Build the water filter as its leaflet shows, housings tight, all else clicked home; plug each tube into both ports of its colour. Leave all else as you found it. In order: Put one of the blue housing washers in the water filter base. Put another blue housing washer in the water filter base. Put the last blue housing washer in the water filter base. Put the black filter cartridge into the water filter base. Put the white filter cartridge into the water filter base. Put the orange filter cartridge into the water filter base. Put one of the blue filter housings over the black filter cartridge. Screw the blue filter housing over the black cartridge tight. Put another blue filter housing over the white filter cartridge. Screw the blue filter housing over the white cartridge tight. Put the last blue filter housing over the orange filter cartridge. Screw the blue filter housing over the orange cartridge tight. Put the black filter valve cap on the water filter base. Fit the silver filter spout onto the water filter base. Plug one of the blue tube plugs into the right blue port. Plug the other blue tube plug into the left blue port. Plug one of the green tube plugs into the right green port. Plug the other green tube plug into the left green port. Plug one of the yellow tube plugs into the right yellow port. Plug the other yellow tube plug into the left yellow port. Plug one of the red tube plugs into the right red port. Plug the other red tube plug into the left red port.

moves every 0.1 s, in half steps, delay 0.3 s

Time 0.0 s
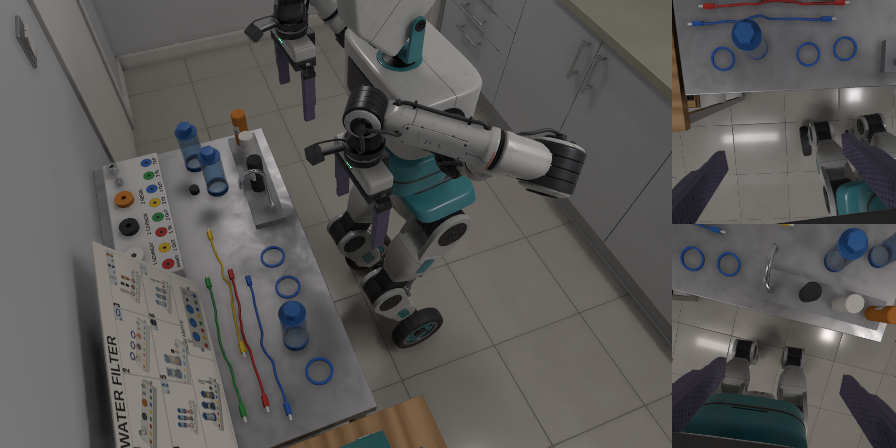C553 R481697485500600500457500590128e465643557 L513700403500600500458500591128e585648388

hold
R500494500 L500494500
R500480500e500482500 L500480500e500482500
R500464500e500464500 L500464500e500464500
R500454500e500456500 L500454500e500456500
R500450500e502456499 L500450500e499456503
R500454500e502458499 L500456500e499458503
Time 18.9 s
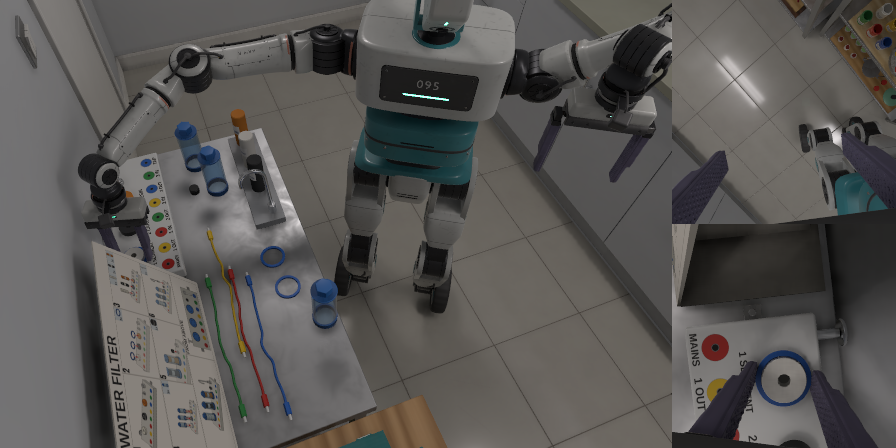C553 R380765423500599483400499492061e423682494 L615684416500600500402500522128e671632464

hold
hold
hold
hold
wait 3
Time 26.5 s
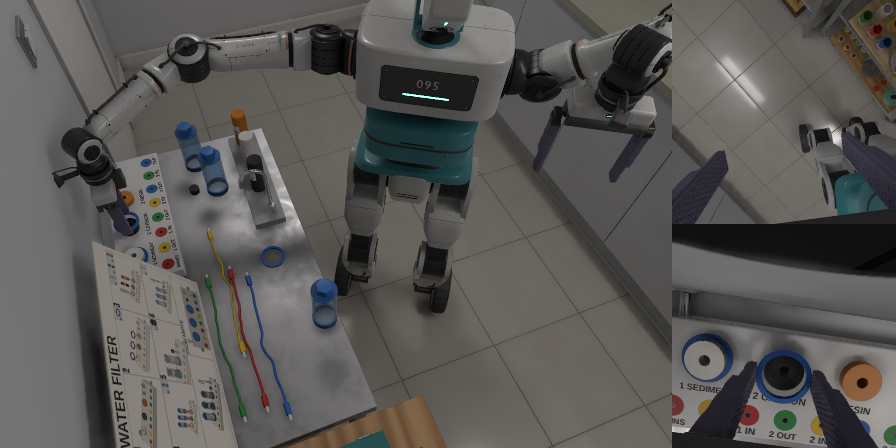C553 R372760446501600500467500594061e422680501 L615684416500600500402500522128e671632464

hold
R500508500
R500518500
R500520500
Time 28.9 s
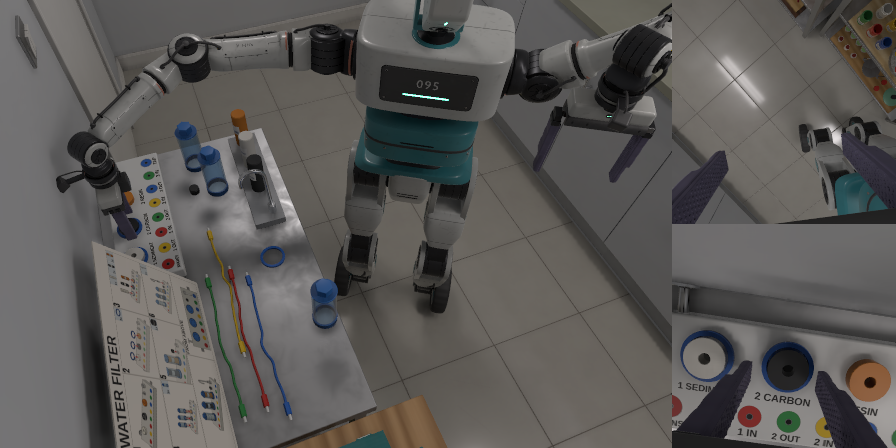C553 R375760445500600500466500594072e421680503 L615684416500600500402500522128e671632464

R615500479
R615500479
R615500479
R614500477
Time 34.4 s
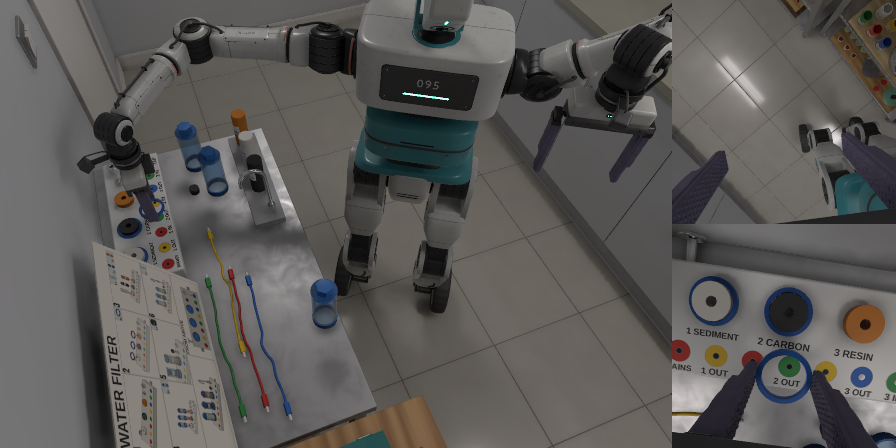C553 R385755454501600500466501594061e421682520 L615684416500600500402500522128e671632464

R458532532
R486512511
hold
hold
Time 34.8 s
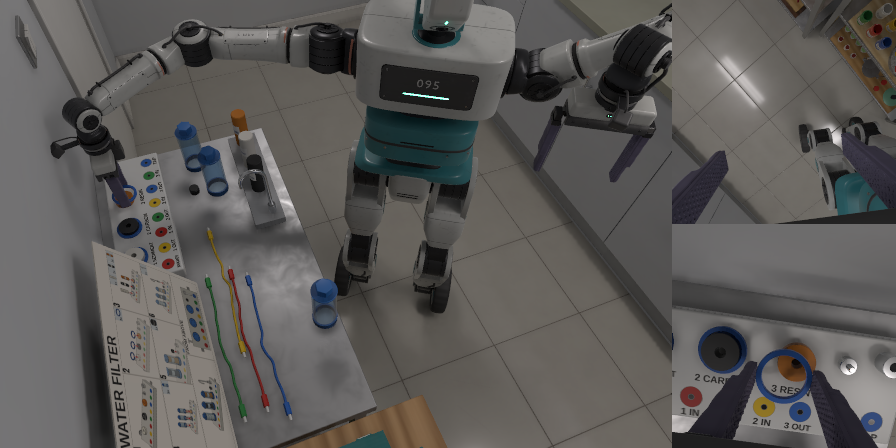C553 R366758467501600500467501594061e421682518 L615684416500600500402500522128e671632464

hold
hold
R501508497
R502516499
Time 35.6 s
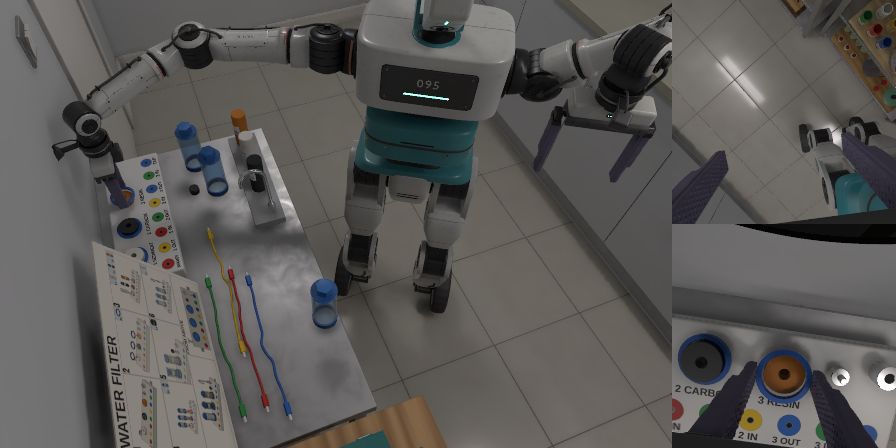C553 R364762468500600500466500594061e421683517 L615684416500600500402500522128e671632464

R500510500
hold
hold
R500502500499500498511
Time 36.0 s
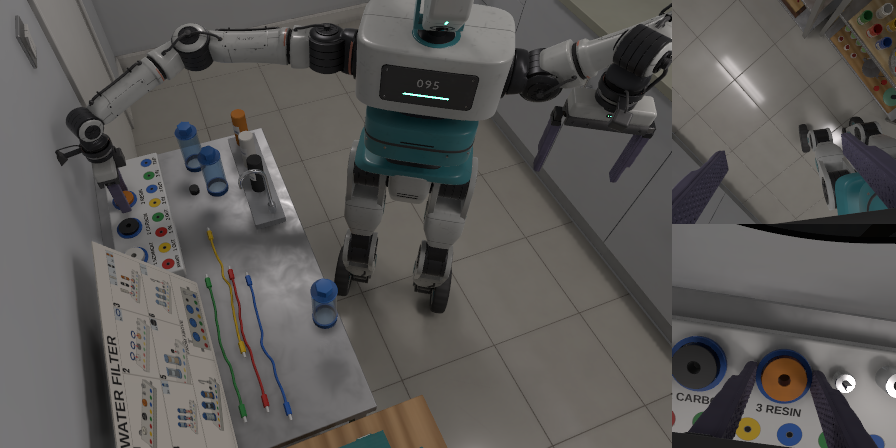C553 R364766468500600500466500594061e421683516 L615684416500600500402500522128e671632464

hold
hold
hold
hold
hold
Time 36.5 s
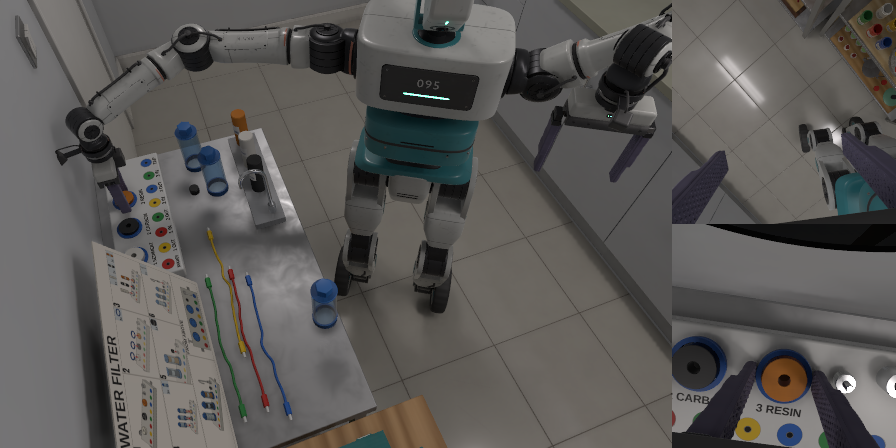C553 R365766468500600500467501594072e421684516 L615684416500600500402500522128e671632464

R508466502500500500486
R523436507
R556440520
R580460529
R560478523
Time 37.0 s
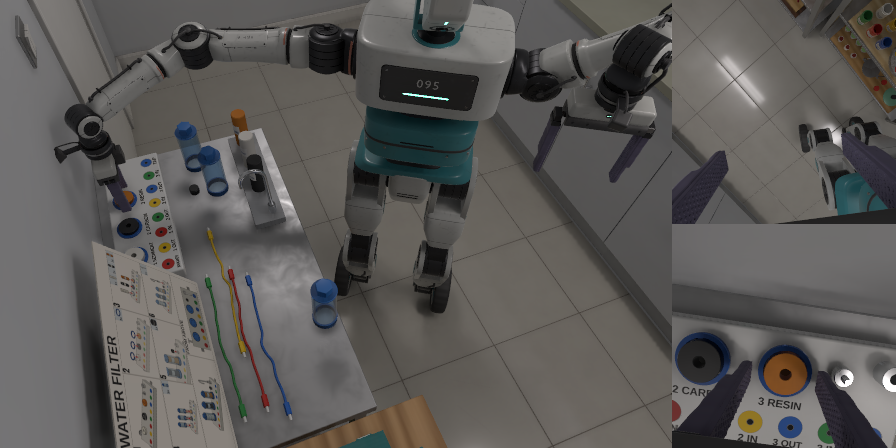C553 R366761469500600500466500594072e421683517 L615684416500600500402500522128e671632464

R527492510
hold
hold
R500502500502500499500
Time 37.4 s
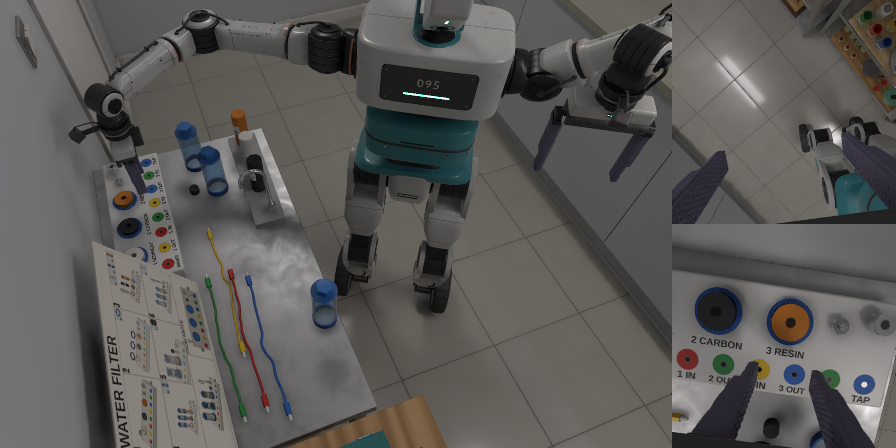C553 R378753473499600499466500594058e424685533 L615684416500600500402500522128e671632464

B500500493
B500500479
R499502503 B500500463
R499502505 L497500499 B500500450
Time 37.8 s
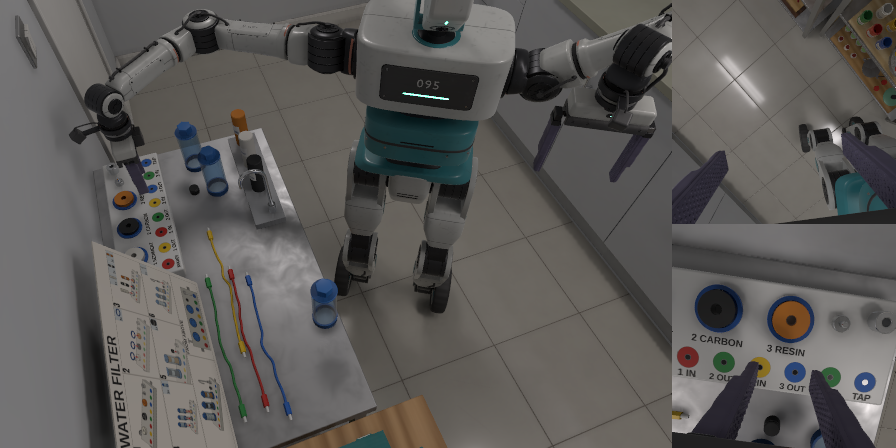C553 R378754474500600500467500594058e424685533 L615684416500600500403500522128e671632464

L497500499 B500500440
B500500434
R500500500 B500500434
B500500439
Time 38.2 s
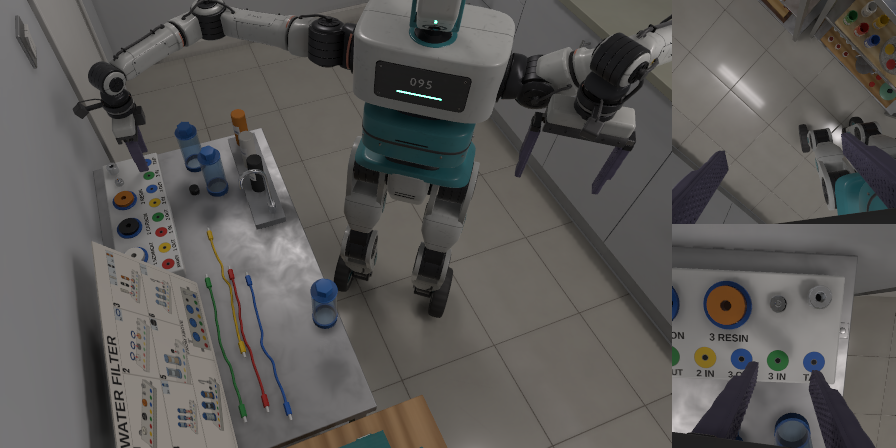C553 R375754497500600500479500598058e427685547 L602684410500600500406500534128e665632453

B500500448
B500500460
R501498497 B500500476
hold
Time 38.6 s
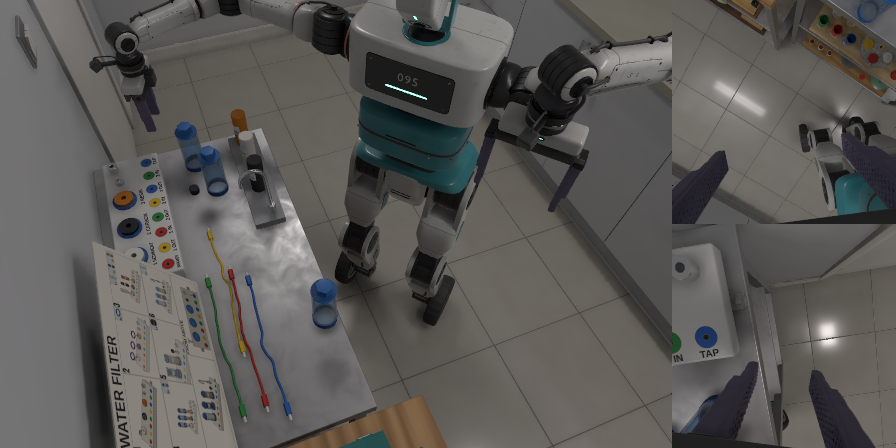C553 R376754533500600500498500600058e437685573 L582684404501600500414501552128e651632433

R500500496 L503500501
hold
R500500500
hold
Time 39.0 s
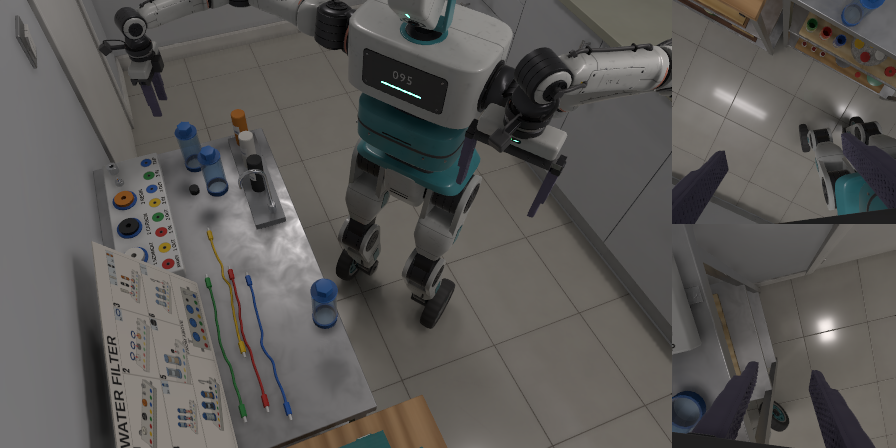C553 R377754544500600500504500600058e442685583 L575684403501600500418501557128e644632426

hold
R505452497500502504500
R512406493501504506500
R532398483501504509500
R554416473501504509500
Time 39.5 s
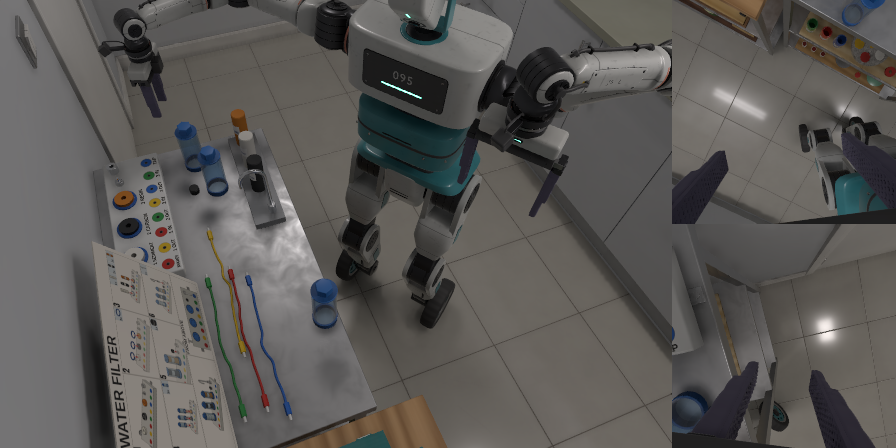C553 R377754544500600500504500600058e442685582 L576684403500600500418500557128e645632427

R574448461502504508500
R590480452501506506500
R594498440500504504500e511510510
R592506432500504504500e500506500
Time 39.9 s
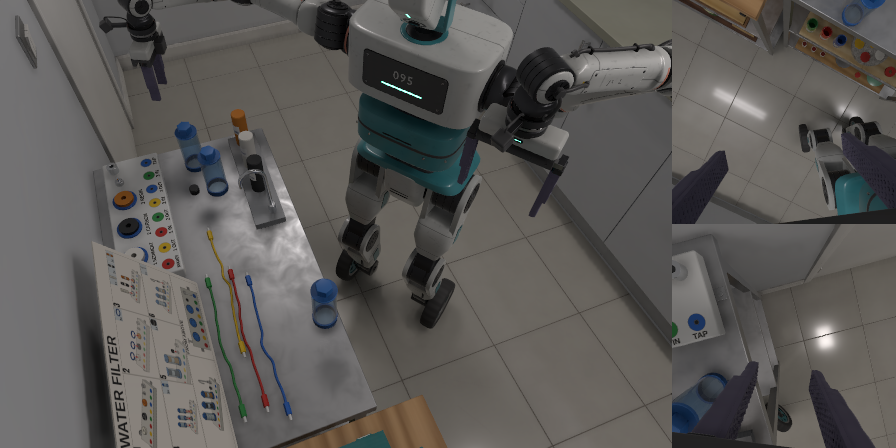C553 R384734540494600500507500600058e445686586 L576684403500600500418500557128e645632426

R588508425500504504500e489498490
R586510421500504504500e480492477
R582510419500504504500
R580510418500504504500
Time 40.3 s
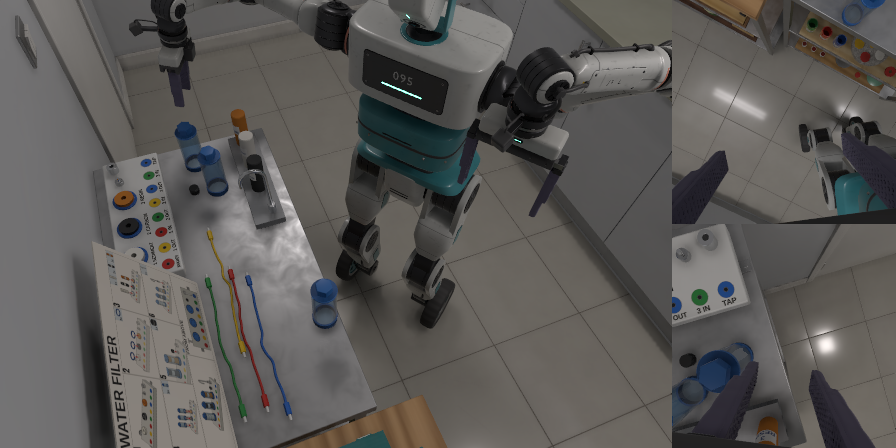C553 R404732527488599502510499599058e447687589 L576684403500600500418500557128e645632427

R581512417500502504500
R580510416499502505500
R579510417499504505500
R577510418500504504500e455466392
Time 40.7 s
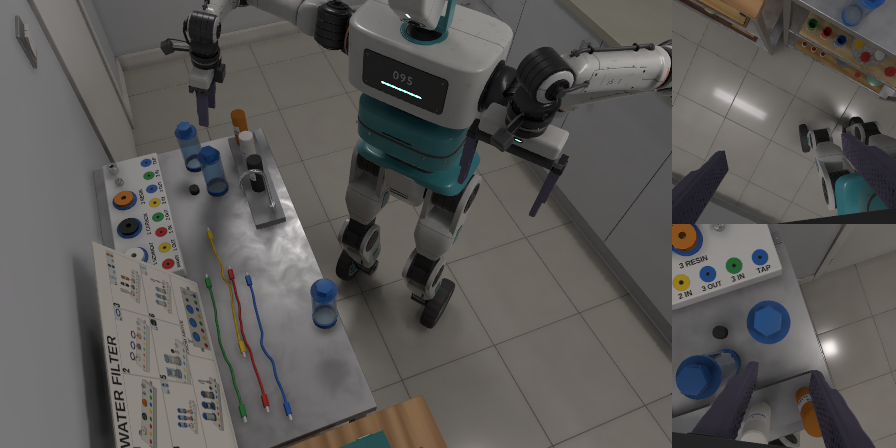C553 R422734510482598504514499599058e440684581 L576684403500600500418500557128e645632427

R578512419500504504500
R574508424499504505500
R547506454499502503500
R514502485
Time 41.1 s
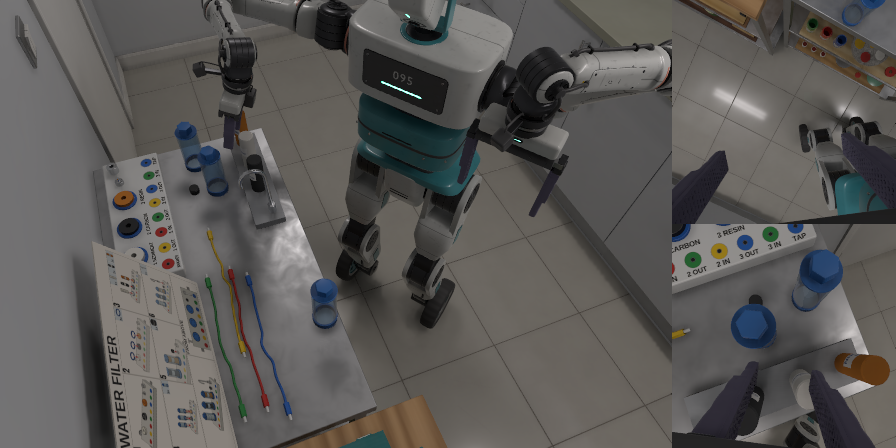C553 R439736492477597505516499599058e430677560 L575684403500600500418501557128e645632427

hold
hold
hold
hold
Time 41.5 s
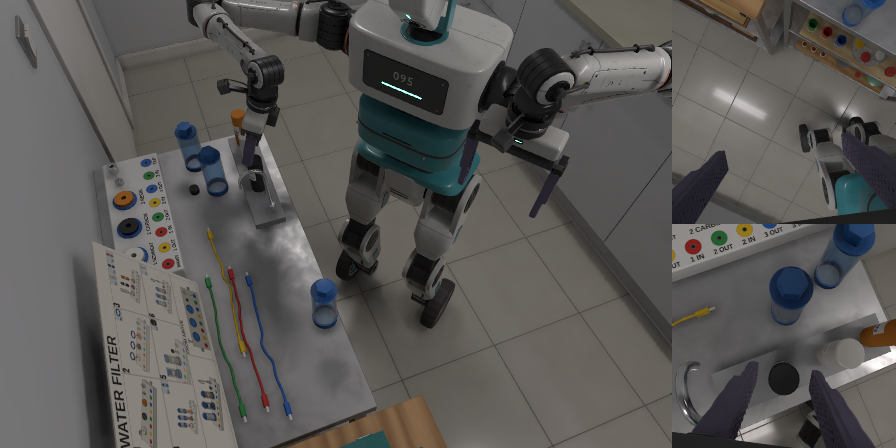C553 R449737482474596505518499598058e426674542 L576684403500600500418500557128e645632427

R498530501
R497558502
R498566501
R500560500
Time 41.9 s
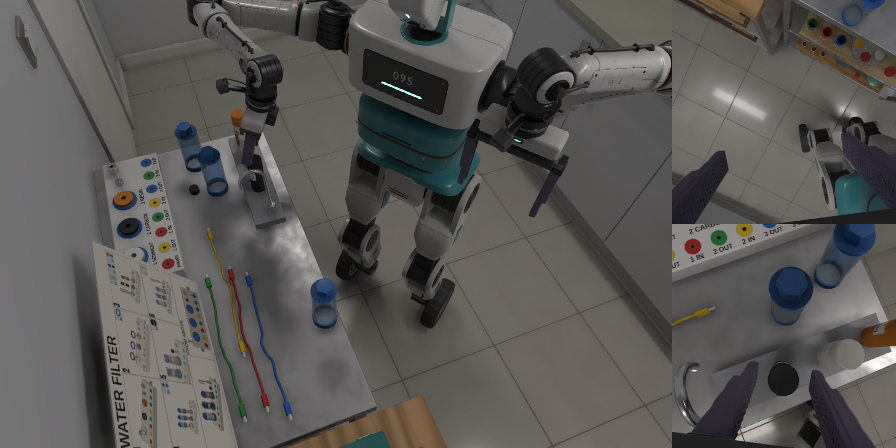C553 R449737482475597505518500598058e426674542 L576684403500600500418500557128e645632427

R502538499
R500518500
hold
hold
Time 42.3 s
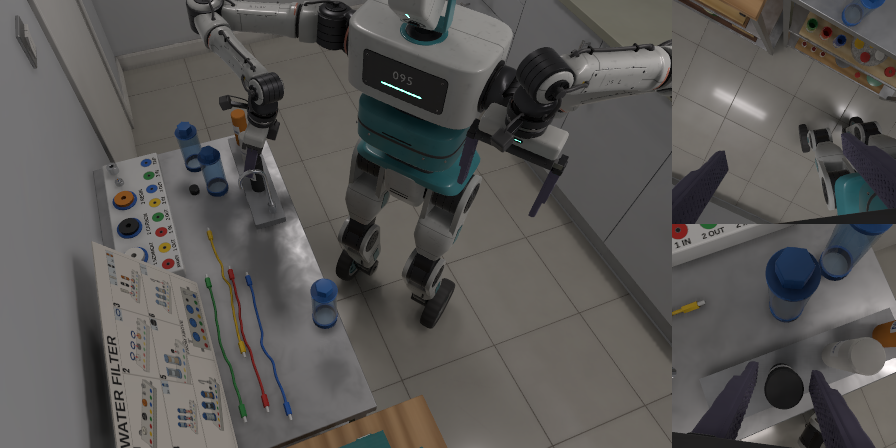C553 R449750482475597505518499598058e426679542 L575684403500600500418500557128e645632427

hold
R500500500500500500460
R500500500500500500460
R500500500500500500460
hold
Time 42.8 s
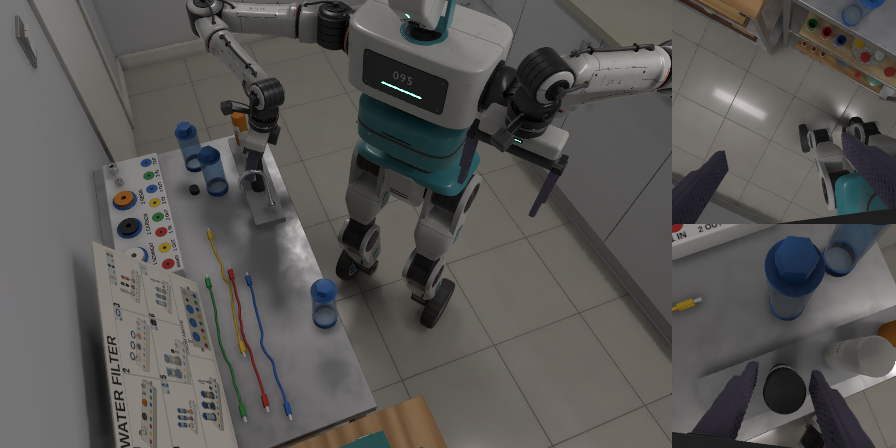C553 R449753482475597505518500598058e426680542 L575684403500600500418500557128e645632427

hold
R500500500500500500462
hold
hold
hold
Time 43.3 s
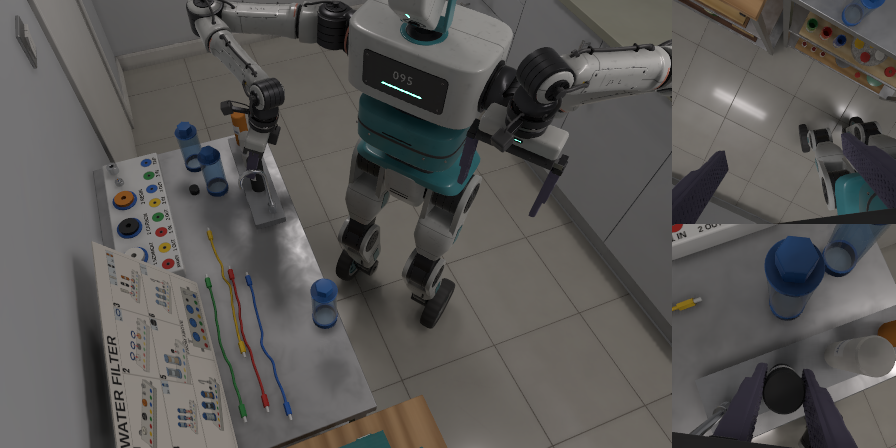C553 R449753482475597505518500598038e426680542 L575684403500600500418500557128e645632427

hold
R500478500
R495458496e501480502
R469446479e501474502
R438444462e501478497
R414456453e500486493
R401472449e499494487
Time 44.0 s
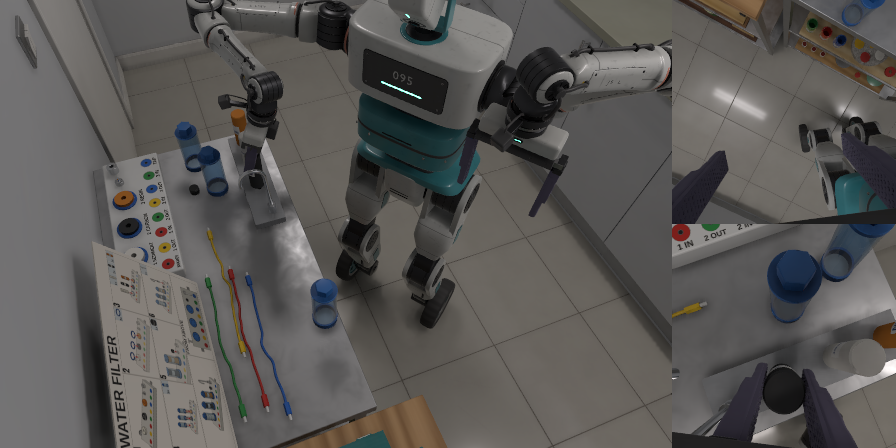C553 R447747481475597505518500598038e426678542 L575684403500600500418500557128e645632427

R394482451e499496482
R391486453e499496475
R389490454e500496468
R389492454e500498461
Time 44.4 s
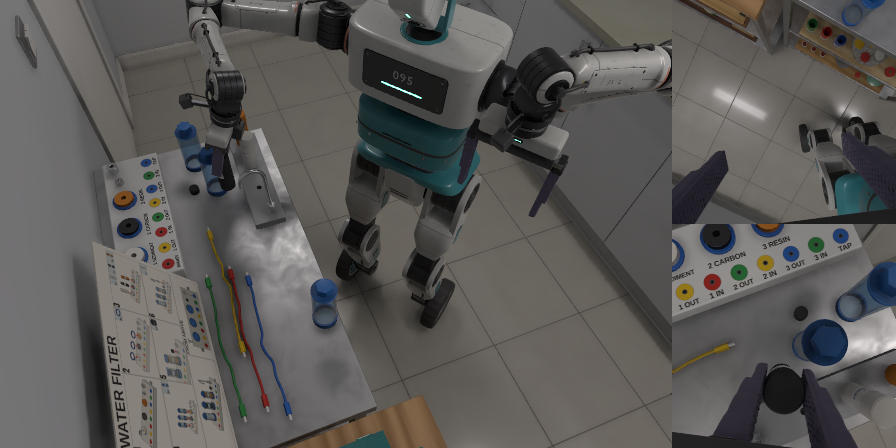C553 R428738471476597505518499598038e426675541 L575684403500600500418500557128e645632426

R389492454e502496452
R389492454e505494446
R392496455
R395500455
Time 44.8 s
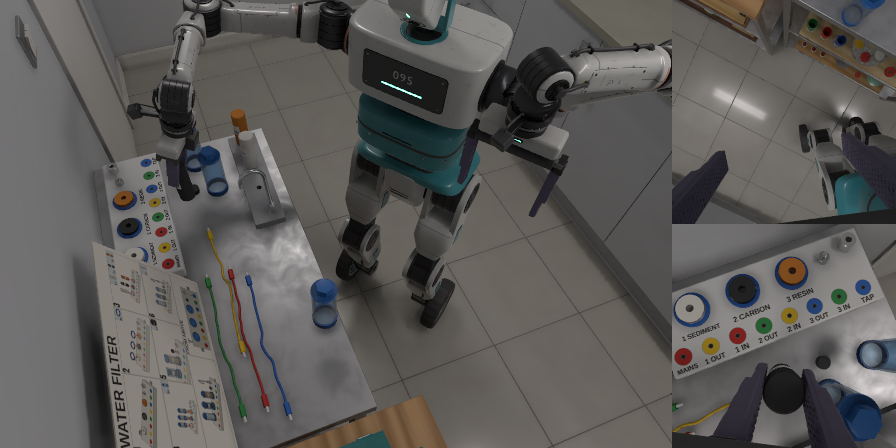C553 R404736461476597506518499598038e426674533 L575684403500600500418500557128e645632427

R408510462
R425522467
R437528472
R460518484
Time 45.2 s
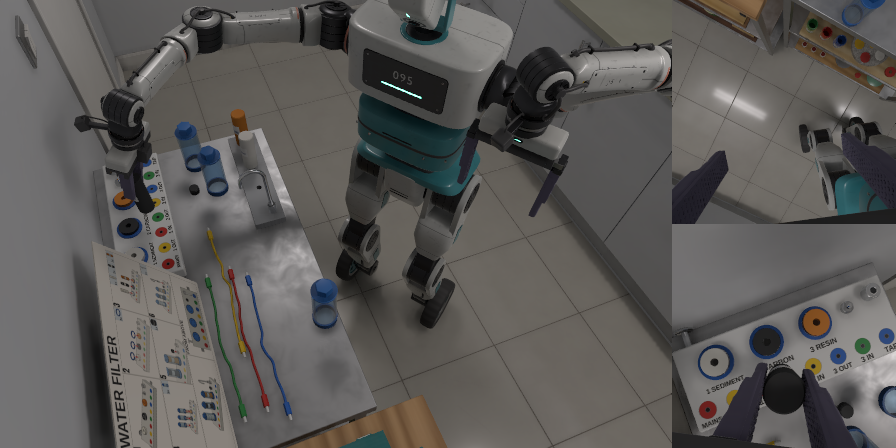C553 R381735451476597505518499598038e428673518 L575684403500600500418500557128e645632427

hold
hold
hold
R500508500
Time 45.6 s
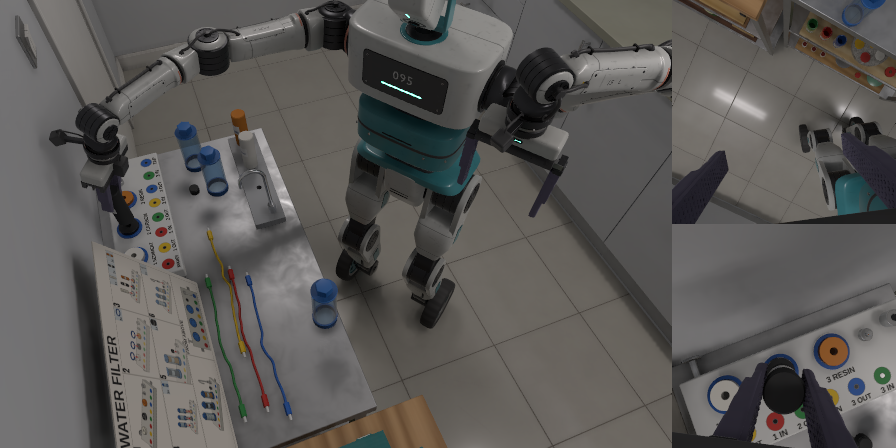C553 R370739446475597505518499598038e433677503 L575684403500600500418500557128e645632427

R499516498498500501500
R500522500
R500520500
R500512500
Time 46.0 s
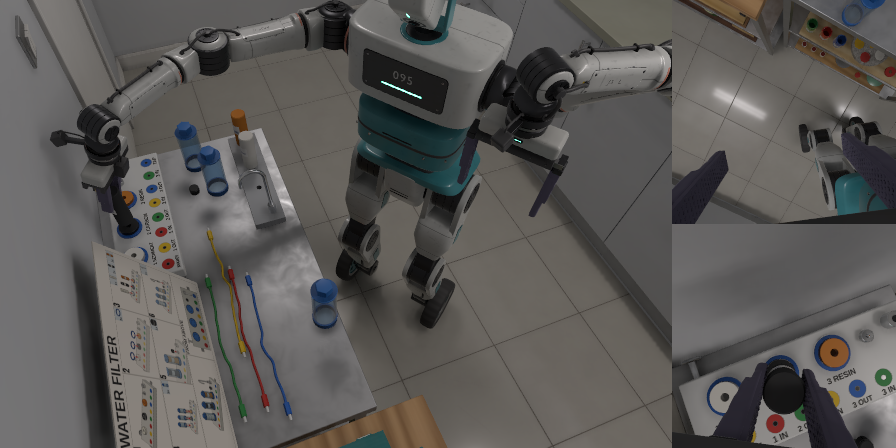C553 R370740446475597505518500598038e433677503 L575684403500600500418500557128e645632426

hold
hold
R500516500
R502526499
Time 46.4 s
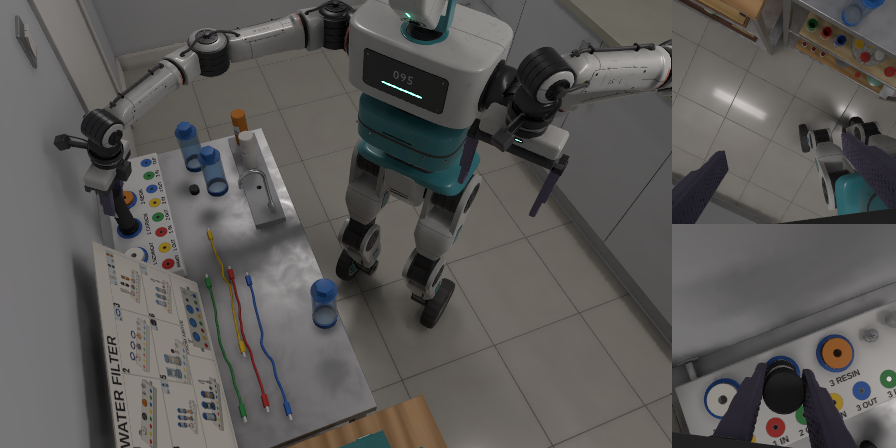C553 R370743447474597504518501598038e432679504 L576684403500600500418500557128e645632426

R501532497
R499540498
R499542498
hold
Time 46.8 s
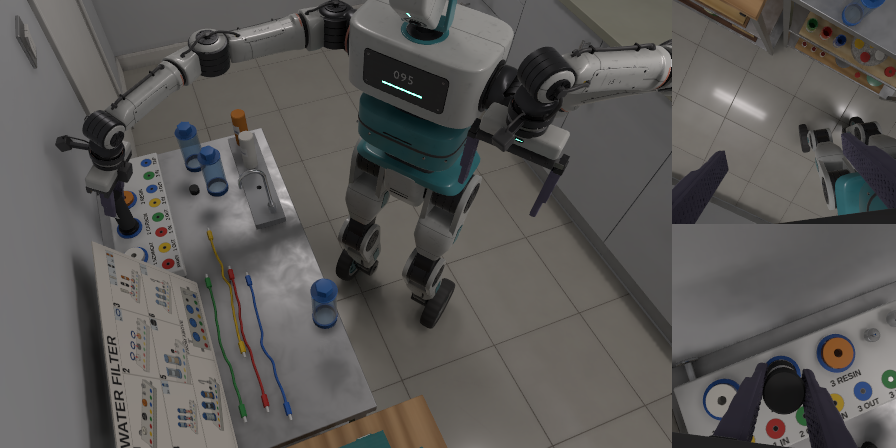C553 R370744447474596504518501598038e432679504 L576684403500600500418500557128e645632426

R499526498
R499512498
R499502498
R500496500
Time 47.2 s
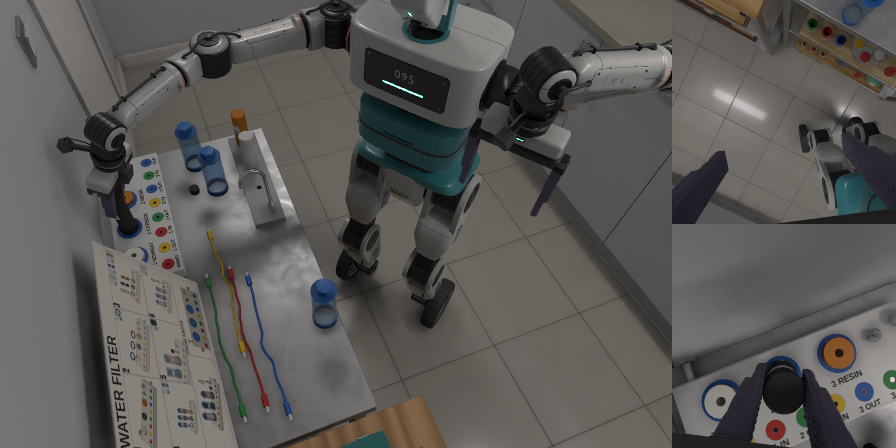C553 R370745447474596504518501598038e432680504 L576684403500600500418500557128e645632426

R500494500
hold
hold
R502494499500500500516
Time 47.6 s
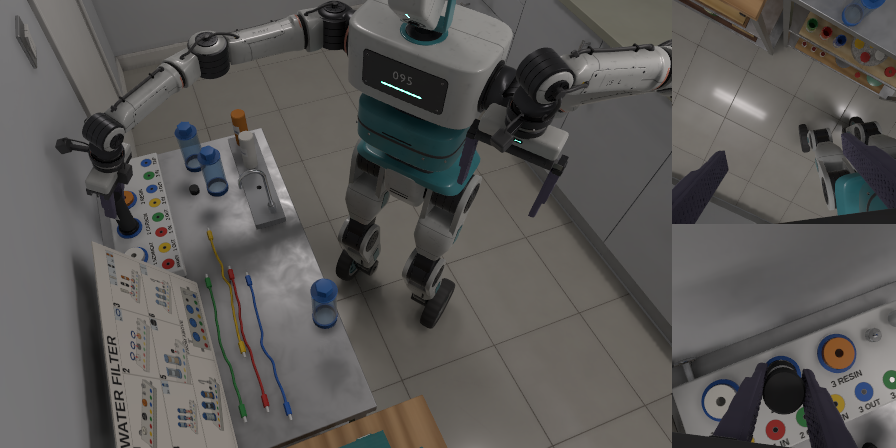C553 R370745447474597504518500598038e432680504 L575684403500600500418500557128e645632426

hold
hold
hold
hold
hold
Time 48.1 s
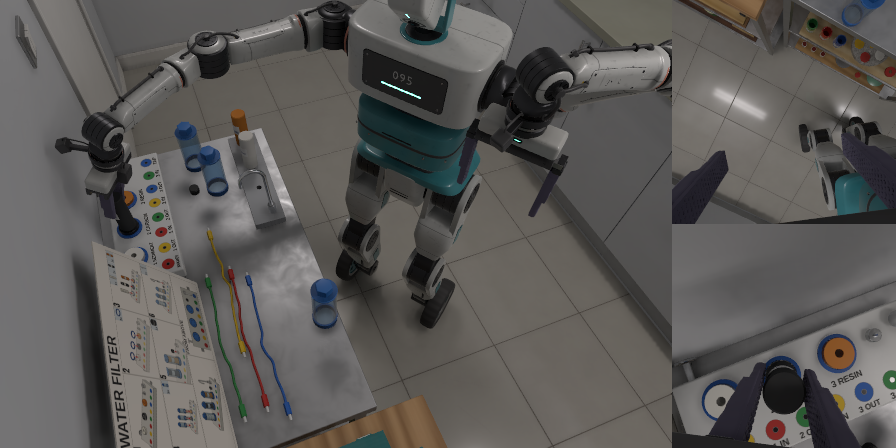C553 R370745446474597504518500598052e432680504 L575684403500600500418500557128e645632427

hold
hold
R500470500
R501440502500500500504e503466501
R513430506500502500500e498458513
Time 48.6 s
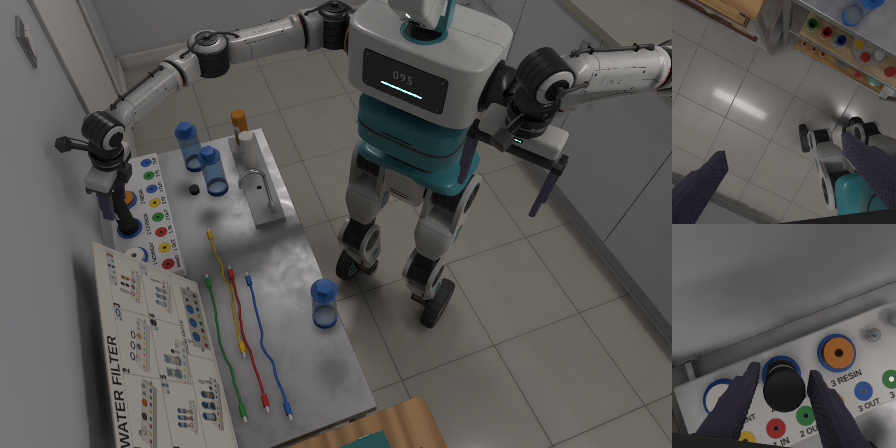C553 R370744446475597504518500598054e432680504 L575684403500600500418500557128e645632426

R528438516500504500500
R548464530500506500500
R564490541500508500500
R575502549501508497500
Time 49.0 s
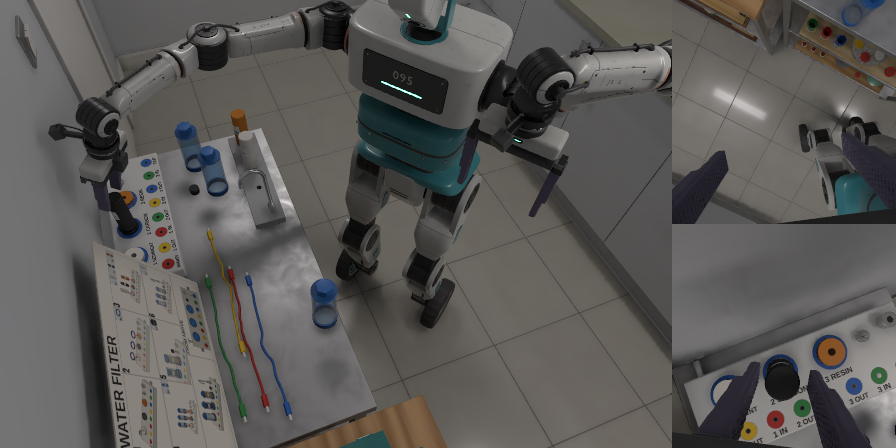C553 R371734447474597504518500598057e432674505 L576684403500600500418500557128e645632426

R588504555501508497500
R597508559501508497500e491502580
R601508561501510497500e496504572
R599508562501510497500e499506566
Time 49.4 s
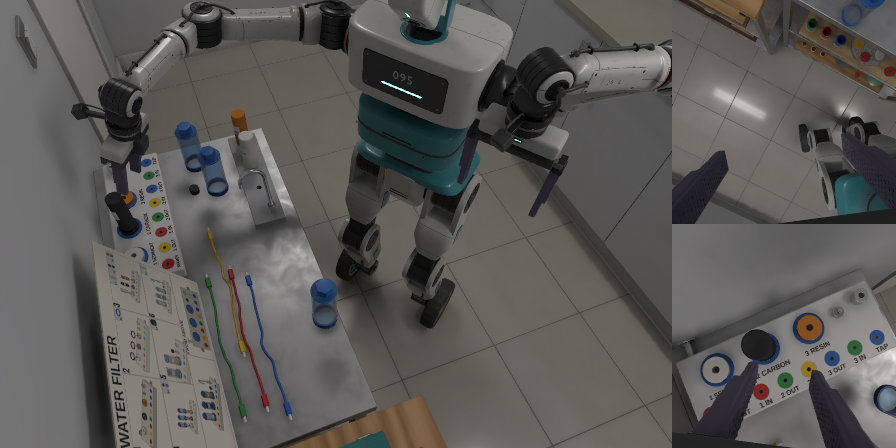C553 R384730455474596505523501597058e428672522 L575684403500600500418500557128e645632426

R598510563501510497500e502506559
R598510568501510497500e505508555
R594510570502510499500e506510557
R590512574502510496500e508510553
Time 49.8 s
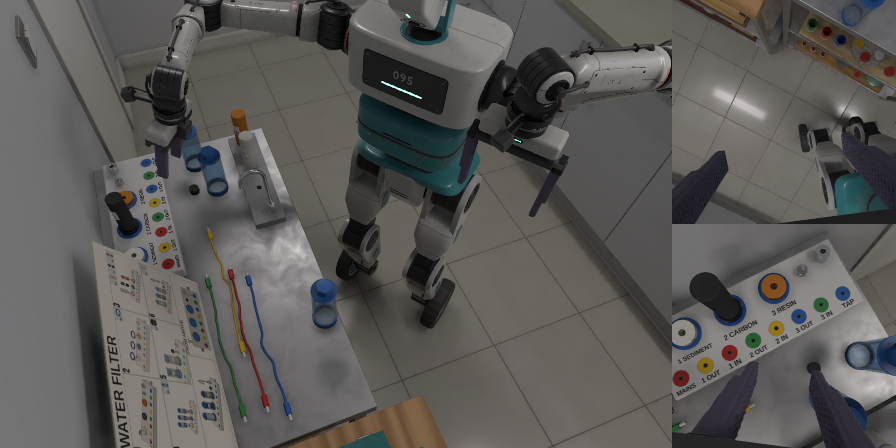C553 R406731468474596507530501596058e426673539 L575684403500600500418500557128e645632426

R583516581502510496500
R577518587501510497500
R571520593501510497500
R557518580502508496500
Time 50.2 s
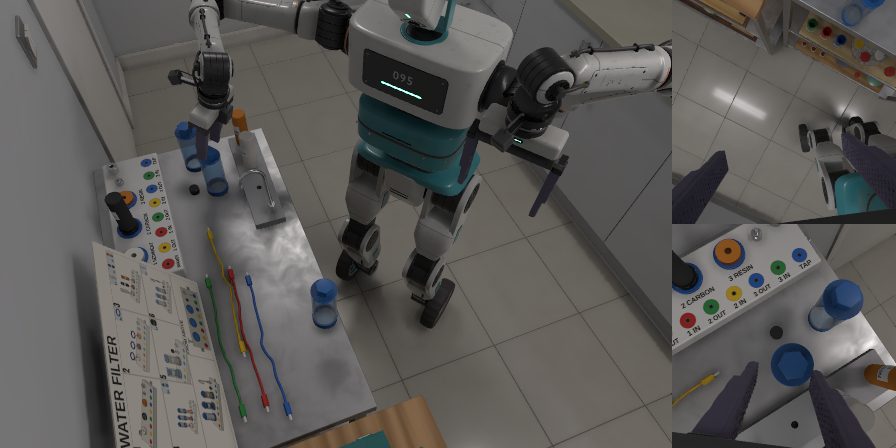C553 R426733484475596509536501593058e428675551 L576684403500600500418500557128e645632426

R528510544503504498500
R507504512
hold
hold
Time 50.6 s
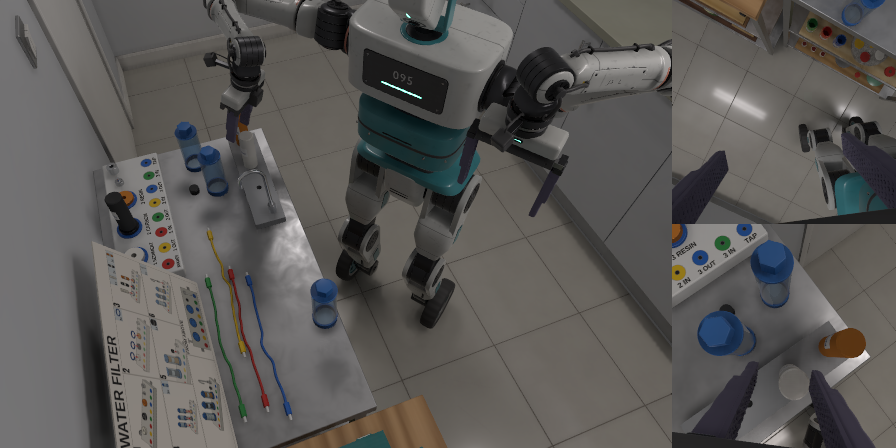C553 R441737503476597510542501591058e432679566 L576684403500600500418500557128e645632426

R500530500
R501558497
R500566500
R500560500
